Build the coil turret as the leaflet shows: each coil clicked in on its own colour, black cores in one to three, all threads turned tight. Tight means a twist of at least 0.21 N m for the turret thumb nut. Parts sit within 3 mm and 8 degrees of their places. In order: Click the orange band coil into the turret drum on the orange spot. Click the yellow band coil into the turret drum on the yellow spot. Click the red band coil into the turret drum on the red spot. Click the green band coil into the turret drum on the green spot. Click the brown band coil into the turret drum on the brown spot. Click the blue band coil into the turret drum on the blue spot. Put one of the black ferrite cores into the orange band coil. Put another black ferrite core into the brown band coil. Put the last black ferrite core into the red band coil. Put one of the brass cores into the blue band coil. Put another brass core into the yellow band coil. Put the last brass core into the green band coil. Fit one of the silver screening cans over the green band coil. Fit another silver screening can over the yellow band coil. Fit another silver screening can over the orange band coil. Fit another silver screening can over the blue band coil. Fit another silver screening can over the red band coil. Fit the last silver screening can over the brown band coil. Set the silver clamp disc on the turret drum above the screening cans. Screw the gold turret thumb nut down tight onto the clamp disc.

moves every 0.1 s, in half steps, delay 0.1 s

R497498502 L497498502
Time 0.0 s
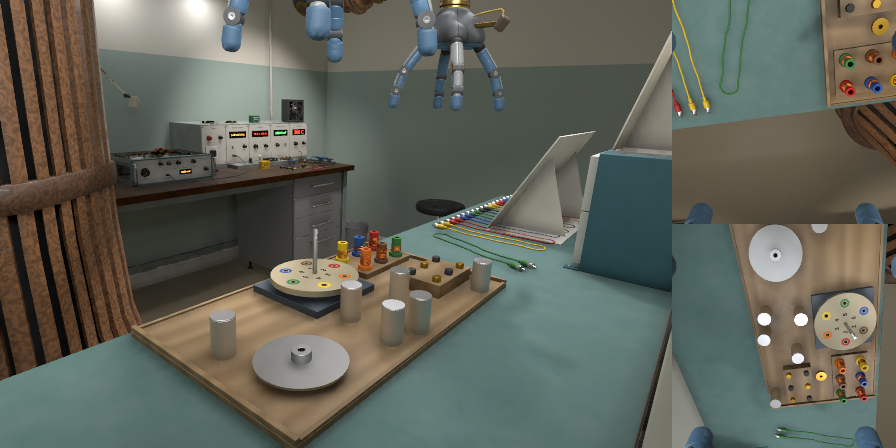C515 R499484385500600500506500600195t500390679i609500679m500609679r391500679e451355312 L559499495500600500494500400195t500610679i610500679m500390679r390500679e483435567

R497500502
R497502502
R497508502e505512504 Le508504497
R497512502e505518504
R498516504e505522504 Le509510498
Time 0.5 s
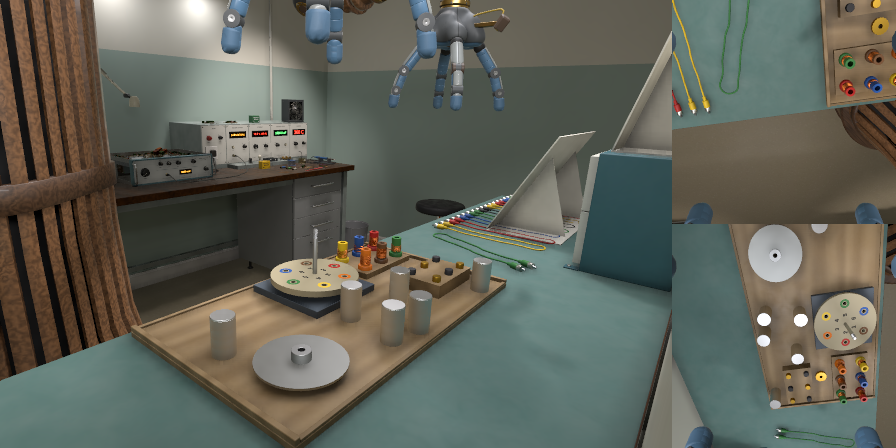C515 R498485385500600500506500600195t500390679i609500679m500609679r391500679e451356312 L559499495500600500494500400195t500610679i610500679m500390679r390500679e483435567

R500518503e505524504 L498496504e509510498
R498524501e505528504 Le510514497
R497528502e505532504 Le512516499
R497530502e505536504 Le513518497
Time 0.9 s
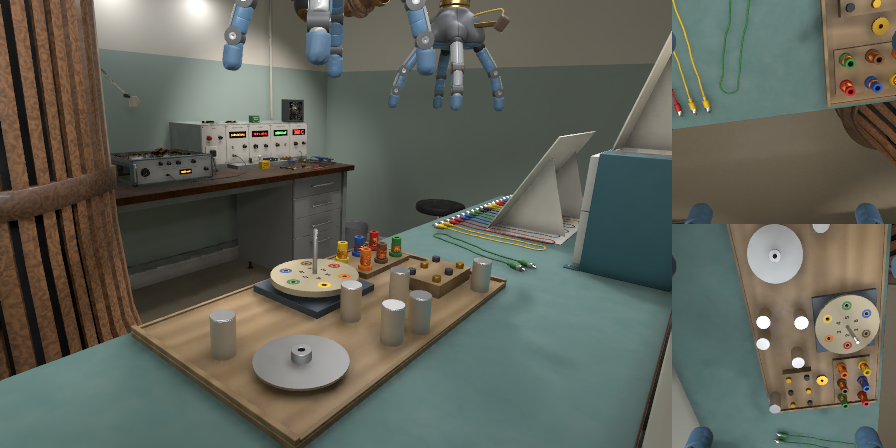C515 R499490385500600500506500600195t500390679i609500679m500609679r391500679e452361312 L559499495500600500494500400195t500610679i610500679m500390679r390500679e484438568

R497532502e504538502 L498496501e513520497
R497536502e504542502 Le514522499
R497538502e505544504 Le514522499
R498540501e505544504 Le514522499
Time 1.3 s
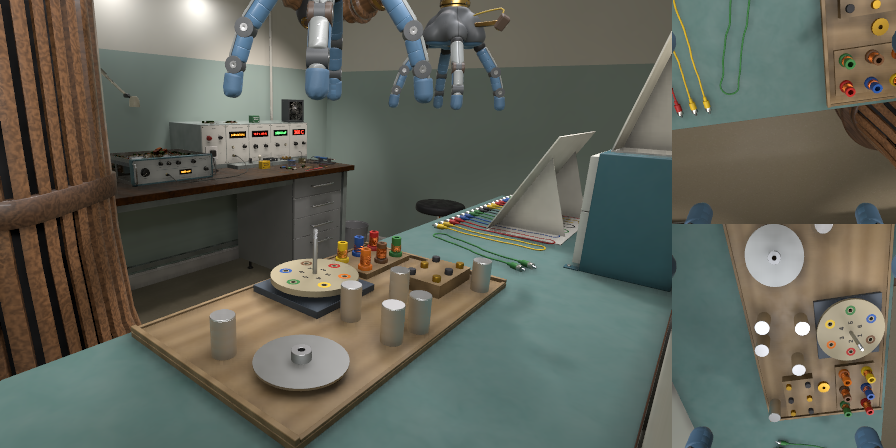C515 R498497385500600500506500600195t500390679i609500679m500609679r391500679e451369312 L559499495500600500494500400195t500610679i610500679m500390679r390500679e486443569

R498540501e505546504 Le514522499
R497542502e505548504 Le513524497
R497542502e505546504 Le513522497
R497542502e507546502 Le513520497
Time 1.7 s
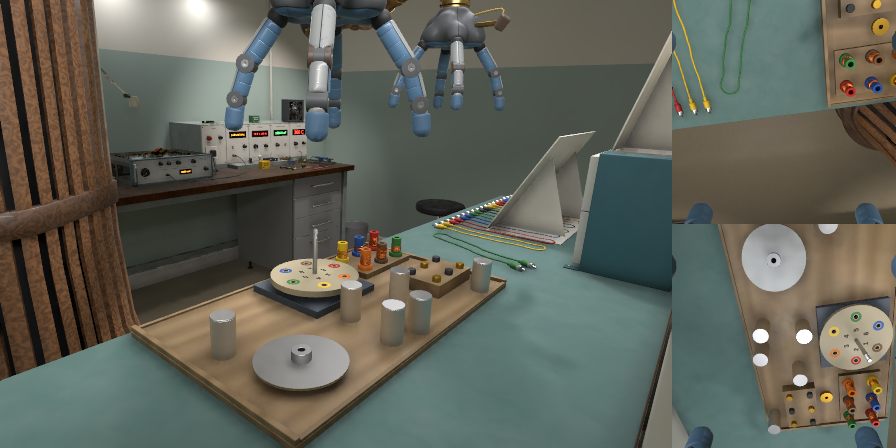C515 R499507385500600500506500600195t500390679i609500679m500609679r391500679e451378312 L559499495500600500494500400195t500610679i610500679m500390679r390500679e488449569

R497542502e507546502 L497498502e513520497
R497540502e505546504 Le513520497
R497538502e505544504 Le515520496
R497536502e505542504 Le515520496
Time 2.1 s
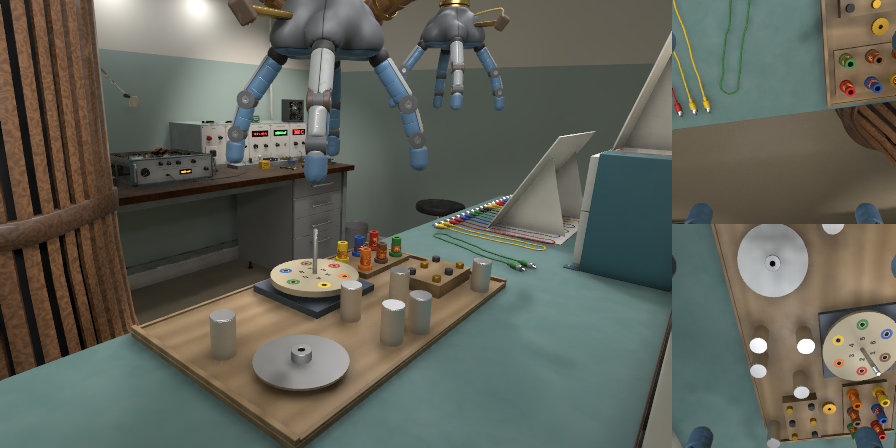C515 R499516385500600500506500600195t500390679i609500679m500609679r391500679e452388312 L559499495500600500494500400195t500610679i610500679m500390679r390500679e490454570

R497534502e505540504 Le515520496
R497532502e504538502 L497500502e515520496
R498528501e504534502 Le512518496
R498524501e505530504 Le509514495
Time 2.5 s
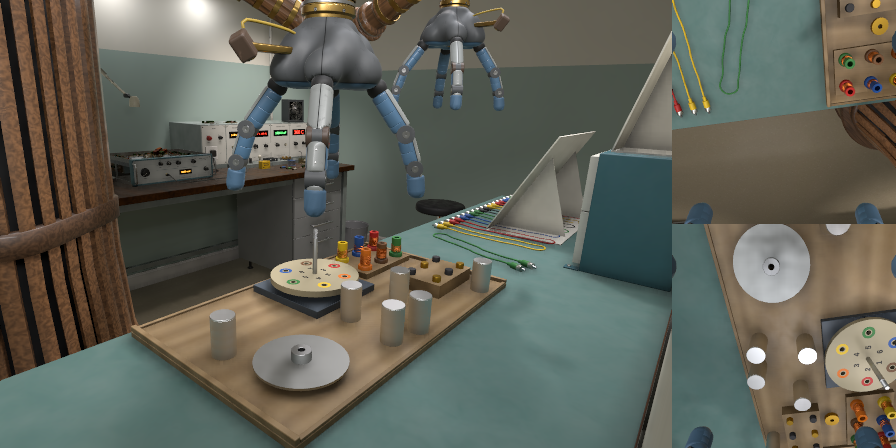C515 R498524385500600500506500600195t500390679i609500679m500609679r391500679e452396312 L559499495500600500494500400195t500610679i610500679m500390679r390500679e492459570

R498520501e505526504 L497500502e509510495
R497518502e505522504 Le508508497
R498512504e504520502
R500508503e507512502
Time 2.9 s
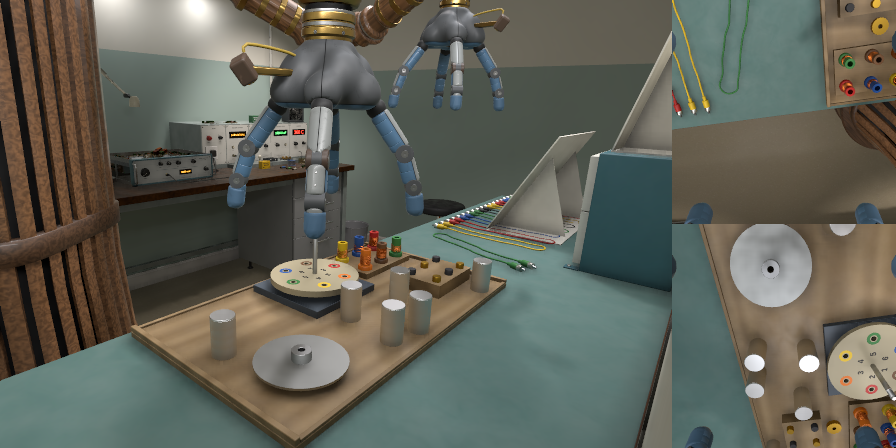C515 R498529385500600500506500600195t500390679i609500679m500609679r391500679e451401312 L559499495500600500494500400195t500610679i610500679m500390679r390500679e494462570

R498504501e507508502 Le502500496
hold
hold
hold
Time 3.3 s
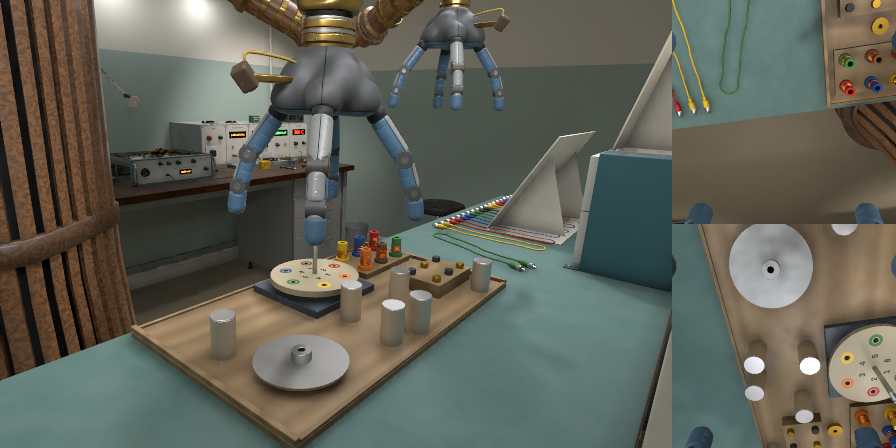C515 R499531385500600500506500600195t500390679i609500679m500609679r391500679e451402312 L559499495500600500494500400195t500610679i610500679m500390679r390500679e494463570

hold
R499500506t500503500i498500500m500498500r502500500 L501500507500498500500e504490502
R500500510t500508500i492500500m500492500r508500500 L505500513500496500500e504482512
R502500519t500512500i488500500m500488500r512500500 L511500524500494500500e504472522
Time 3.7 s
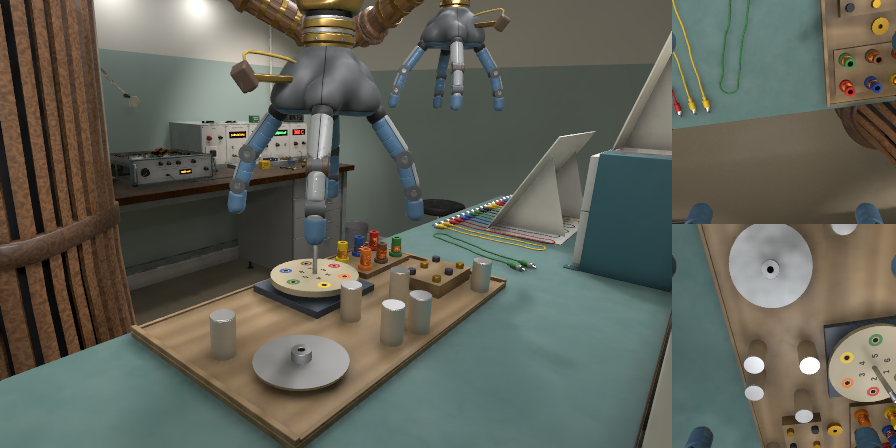C515 R499531385500600500506500600195t500391679i609500679m500609679r391500679e452402312 L559499496500600500494500400195t500610679i610500679m500390679r390500679e494462570

R502502526t500510500i489500500m500489500r511500500 L515500536500492500500e503462530
R506502533t500508500i489500500m500489500r511500500 L524498550499488498500e502450539
R509504541t500505500i489500500m500489500r511500500 L528498562499484498500e500444543
R511504550t500505500i489500500m500489500r511500500 L530498571498482501500e494464535
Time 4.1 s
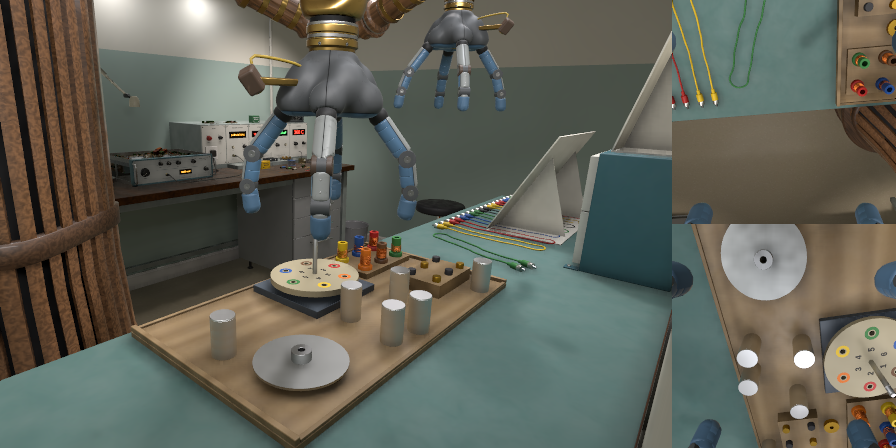C515 R500532390500600500506500600172t500404679i595500679m500595679r405500679e456404315 L563499503500600501501501400195t500610679i610500679m500390679r390500679e494454577

R512506554t500506500i489500500m500489500r511500500 L532498579498480501500e490486526
R511508557t500507500i489500500m500489500r511500500 L531500582499480498500e488494524
R513508559t500508500i489500500m500489500r511500500 L528498582500480497500e489496521
R513508556t500508500i489500500m500489500r511500500 L523496576500482500500e491494517
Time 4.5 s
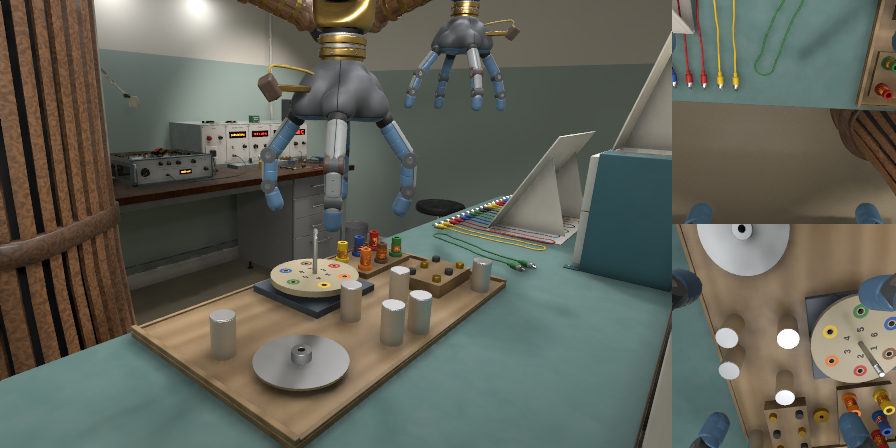C515 R503533402500600500506500600151t500411679i582500679m500582679r418500679e465408321 L571499519500600500516500401195t500610679i610500679m500390679r390500679e492449585

R513508556t500509500i489500500m500489500r511500500 L519498566500484500500e494494512
R513508556t500509500i489500500m500489500r511500500 L513498553502486499500e494492512
R513508556t500509500i488500500m500488500r512500500 L508498539502490499500
R510512555t500509500i488500500m500488500r512500500 L505498526502494499500
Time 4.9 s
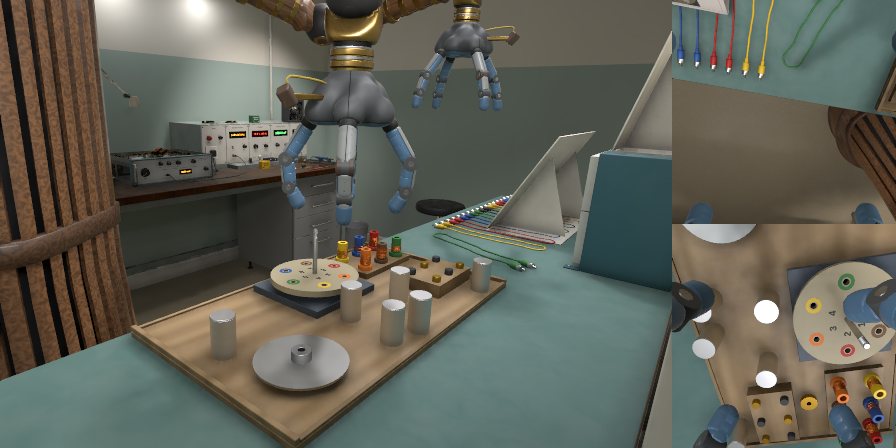C515 R507535414500600500506500600128t500422679i569500679m500569679r431500679e474413329 L576499534500600499528500404195t500610679i610500679m500390679r390500679e489448590

R512512554t500510500i488500500m500488500r512500500 L504500518502496499500
R513512553t500511500i487500500m500487500r513500500 L501498507
R513514553t500512500i487500500m500487500r513500500e538522552 L496498501500500500500
R512516554t500512500i487500500m500487500r513500500 L496498498
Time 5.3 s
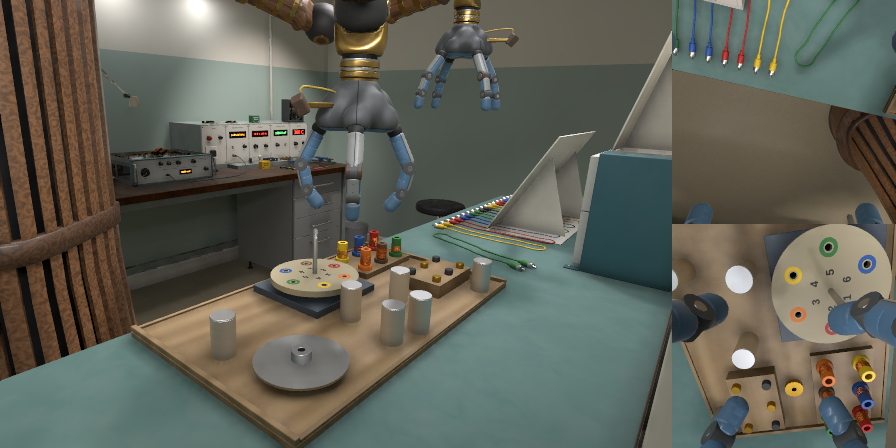C515 R510538426500600500506500600102t500434679i555500679m500555679r445500679e482419338 L577499539500600500531500405195t500610679i610500679m500390679r390500679e488447591

R512516554t500513500i487500500m500487500r513500500
R512518554t500513500i487500500m500487500r513500500
R514520550t500513499i487500499m500487499r513500499
R511526547t500513499i493500499m500493499r507500499e527524550
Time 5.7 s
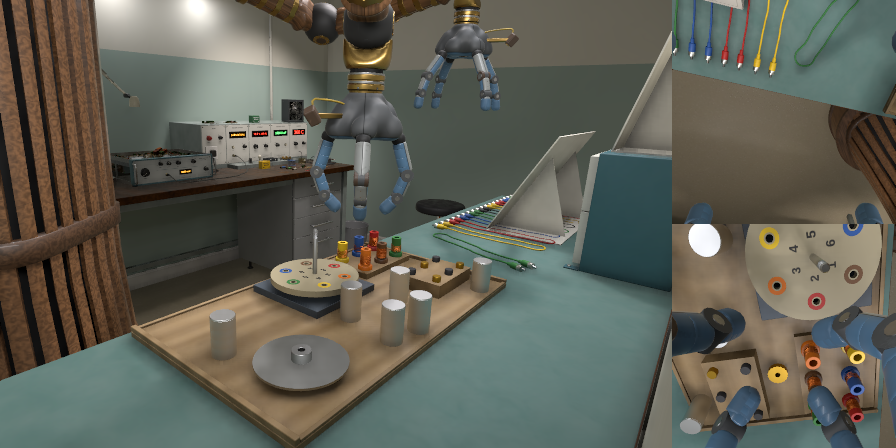C515 R513542439500600500506500600071t500450679i540500679m500540680r460500679e489424349 L577499539500600500531500405195t500610679i610500679m500390679r390500679e488447591

R510528545t500513500i494500500m500494500r506500500e524526550
R509532544t500512500i497500500m500497500r503500500
R507536538t500503498i492500497m500492497r508500497
R505538526t500514492i475500487m500475487r525500487
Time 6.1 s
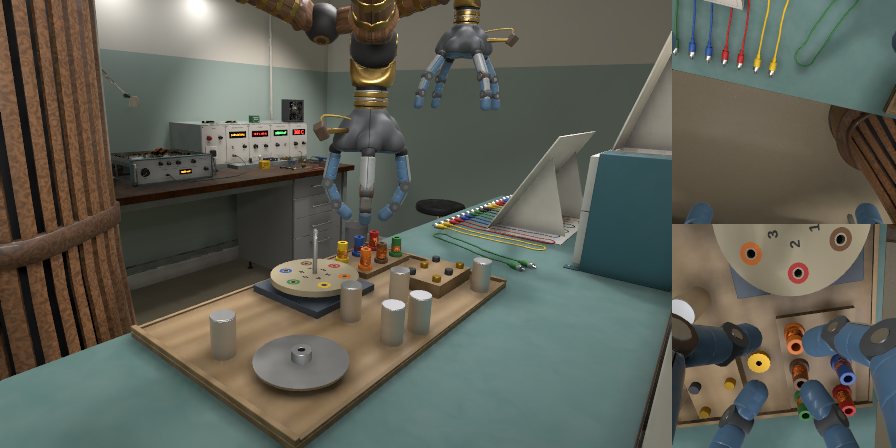C515 R516548448499600500506500600049t500463679i532500679m500532679r468500679e494430359 L577499539500600500531500405195t500610679i610500679m500390679r390500679e488447591

R504536518t500503499i495500498m500495498r505500498
R500530510t500513496i486500493m500486493r514500493
R500522503t500518492i480500488m500480488r520500488
R498516501t500495504i512500506m500512506r488500506e503508510
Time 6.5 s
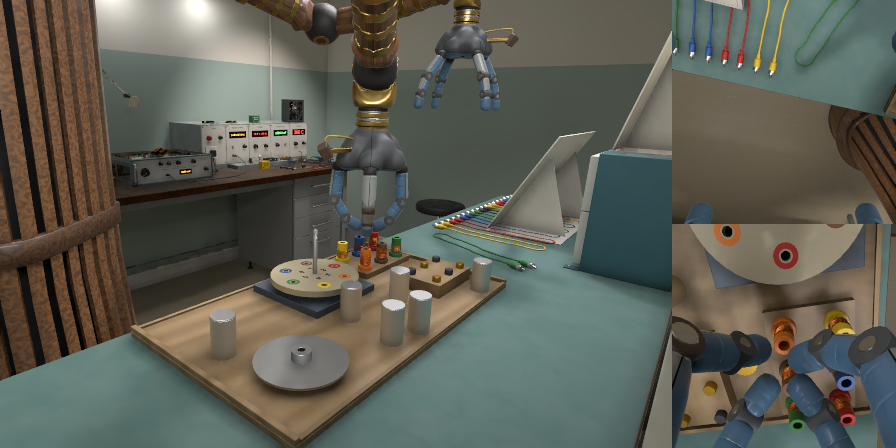C515 R517557454499600500506500600025t500474675i519500673m500519673r481500673e495437365 L577499539500600500531500405195t500610679i610500679m500390679r390500679e488447591

R497510500t500489506
R497504500
hold
hold
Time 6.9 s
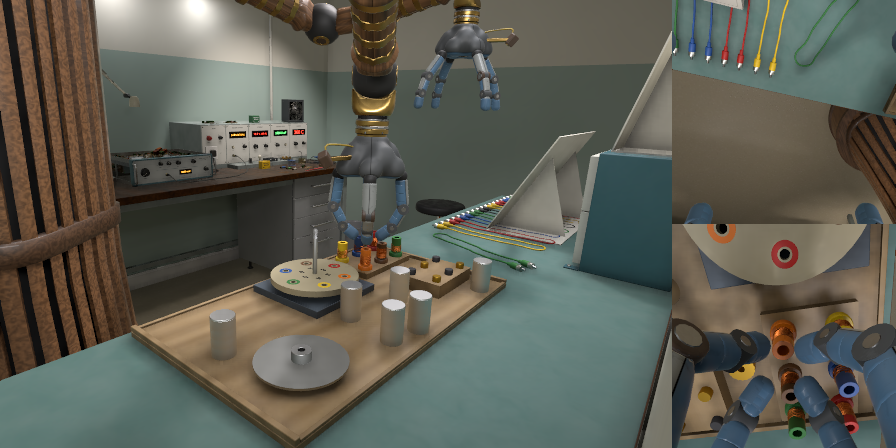C515 R517560455500600500506500600037t500471678i527500678m500527678r473500678e496438366 L577499539500600500531500405195t500610679i610500679m500390679r390500679e488447591

hold
Ri501500500m500501500r499500500
R498498497
R496498495 L495496496
R495498496 L494496495
L495496496
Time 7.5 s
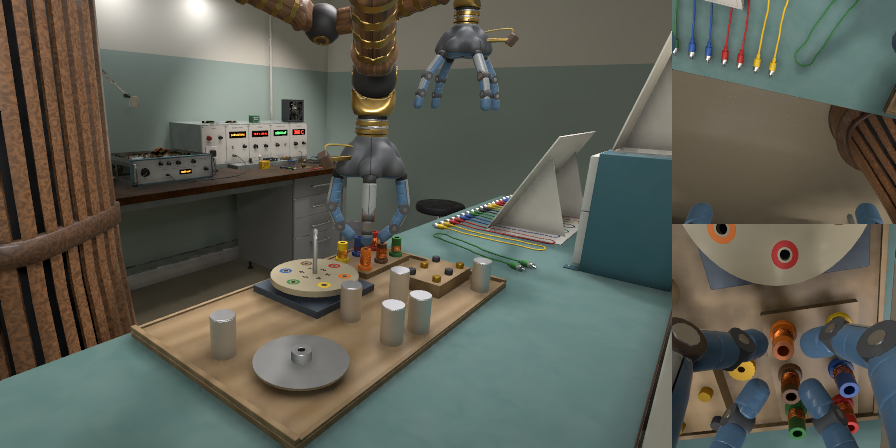C515 R517560454500600500506500600041t500470679i531500679m500531679r469500679e496438366 L577499539500600500531500405195t500610679i610500679m500390679r390500679e488447591

hold
hold
R499518498t500502501i497500500m500497500r503500500
R500538497t500504501i494500500m500494500r506500500
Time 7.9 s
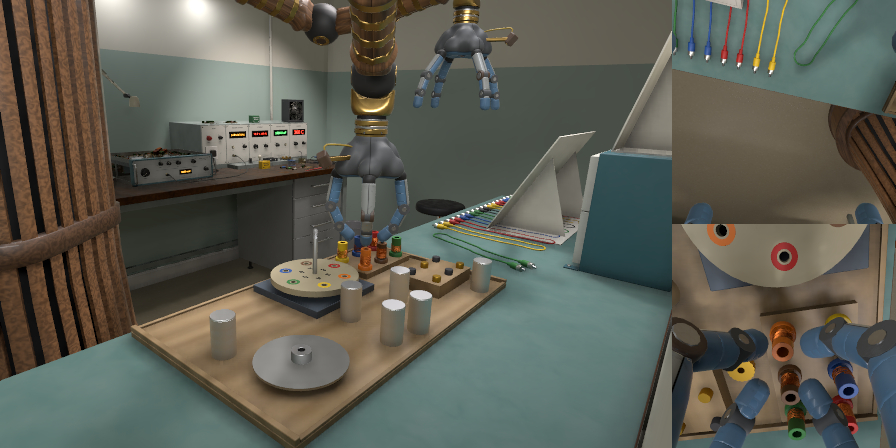C515 R517560454500600500506500600041t500470679i531500679m500531679r469500679e495438366 L577499538500600500531500405195t500610679i610500679m500390679r390500679e488448591

R500538497t500505500
R500528497t500506500i494500500m500494500r506500500
R496516498t500506499i494500499m500494499r506500499
Rt500506500i494500500m500494500r506500500
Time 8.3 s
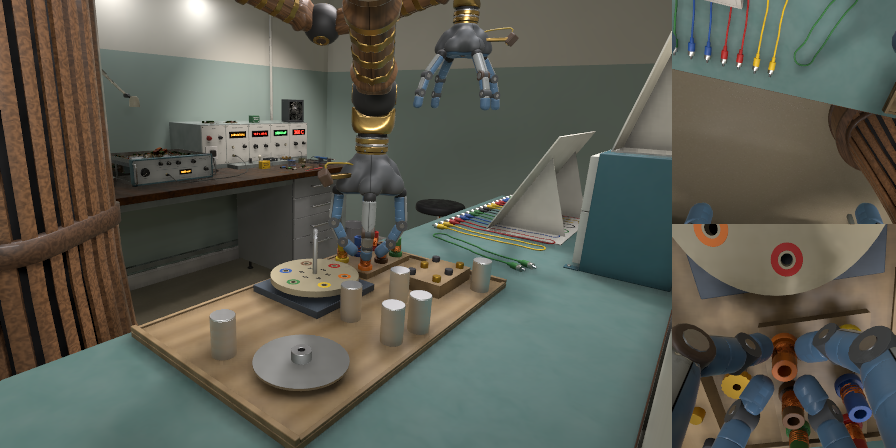C515 R517568454500600500506500600029t500476679i525500679m500525679r475500679e495443367 L577499538500600500531500405195t500610679i610500679m500390679r390500679e488447591

Rt500506500i494500500m500494500r506500500
Rt500505500i495500500m500495500r505500500
Rt500506500i494500500m500494500r506500500
Rt500501499i494500499m500498499r504500499
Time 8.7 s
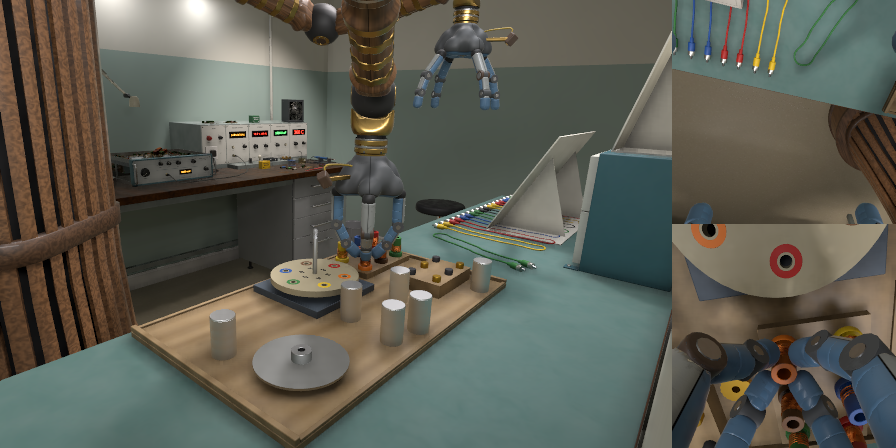C515 R517568454500600500506500600018t500482679i519500679m500519680r481500679e495444367 L577499538500600500531500405195t500610679i610500679m500390679r390500679e488447591

R499498498t500504497i493500496m500493496r507500496
R499490498t500510494i486500491m500485491r515500491
R499480496t500515491i479501486m500478486r522500486
R503474485499496498500t500515491i478501486e504478495
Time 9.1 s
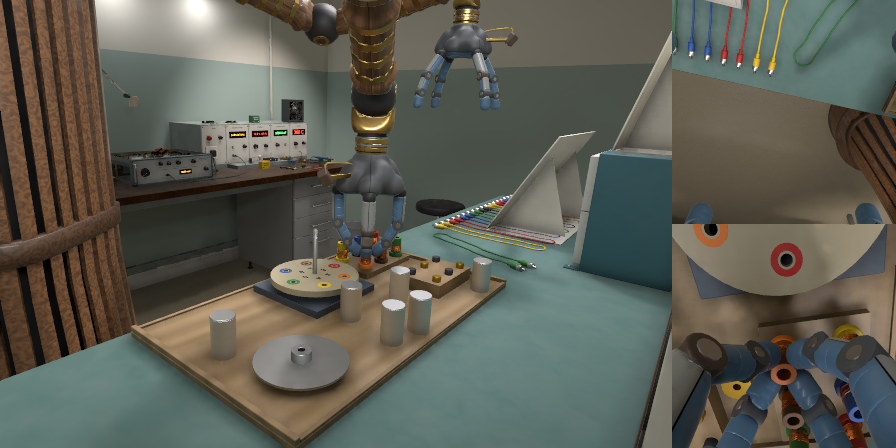C515 R518567454500600500506500600014t500484678i516499679m501517679r483500679e495443367 L577499538500600500531500405195t500610679i610500679m500390679r390500679e488448591

R508472471500492500500t500514492i479501487m499478487r521499487e501472484
R508470448500484500500m498479487e492466463
R503468426500476500500r521498487e483462445
R483468420500472500500e476460437
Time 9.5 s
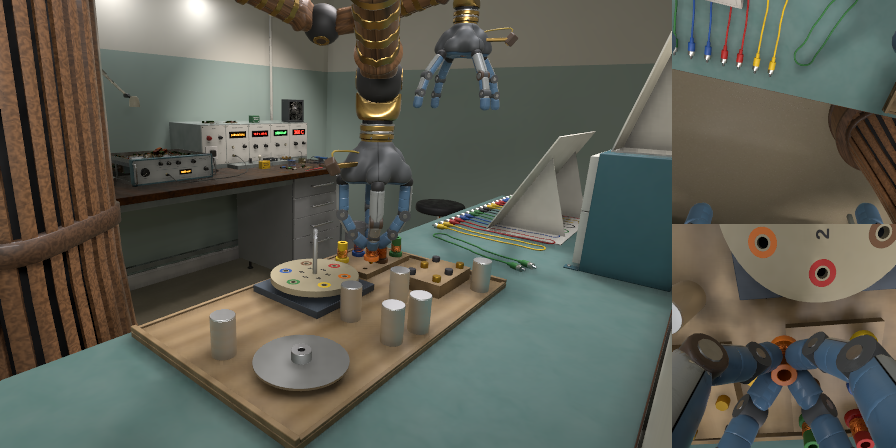C515 R519561446501600500497500600013t500484678i516499678m501517678r484501678e494437362 L577499539500600500531500405195t500610679i610500679m500390679r390500679e488447591

R464472424500472500500e474460441
R450478443500474500500
R446486461500478500500
R457494478500486503500
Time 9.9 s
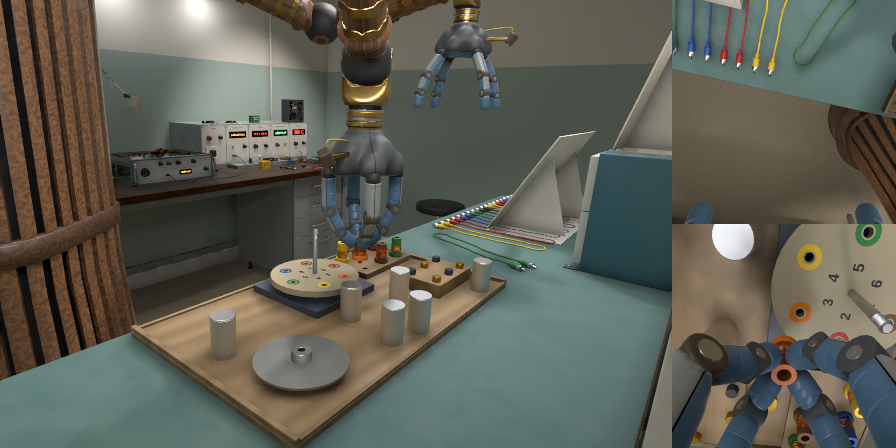C515 R512555431501600500477500597013t500484678i516499678m501516678r484501678e488428348 L577499538500600500531500405195t500610679i610500679m500390679r390500679e488447591

R473500488498494501500
R488502497500498500500
R494500499
R497498500498500501500i479502487m498479488r521498487
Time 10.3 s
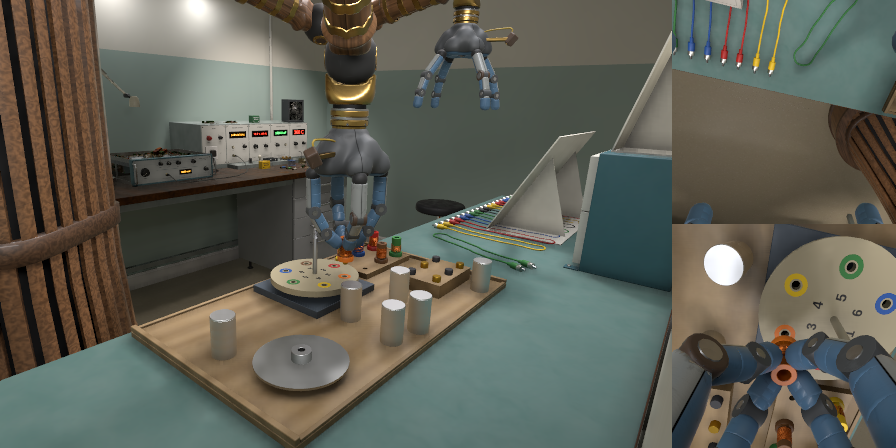C515 R507555429501600500472500596013t500484678i516499678m501516678r484501678e486427345 L577499538500600500531500405195t500610679i610500679m500390679r390500679e488447591

hold
R497498500500500500500
R497500500
R497510500
